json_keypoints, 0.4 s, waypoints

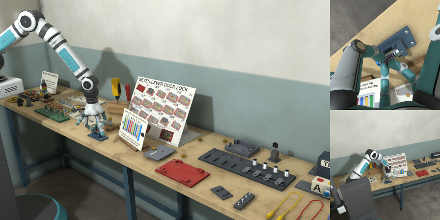R 264 -518 55, 0 0 -100, 99 -17 0, 10, tips 0 -13 133, 113 -37 129, 8 11 133, -8 11 133, -112 -37 130. Base. Camera -876 -1740 750, 77 53 -35, 55 -83 -5
{"arm": {"points": [264.4, -517.7, 174.8, 249.1, -515.4, 54.9, 279.0, -520.6, 54.8], "thumb": [0.0, -12.9, 132.6], "index": [113.0, -36.6, 129.0], "middle": [7.9, 10.9, 132.7], "ring": [-7.9, 10.6, 132.7], "little": [-111.5, -36.6, 130.3]}, "base": [0.0, 0.0, 0.000]}

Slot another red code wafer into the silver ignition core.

{"arm": {"points": [264.1, -516.7, 170.7, 249.2, -514.4, 50.8, 278.3, -519.4, 50.7], "thumb": [0.0, -12.8, 132.6], "index": [113.2, -36.7, 129.4], "middle": [6.7, 10.9, 132.0], "ring": [-7.0, 10.9, 132.5], "little": [-113.0, -37.4, 129.1]}}
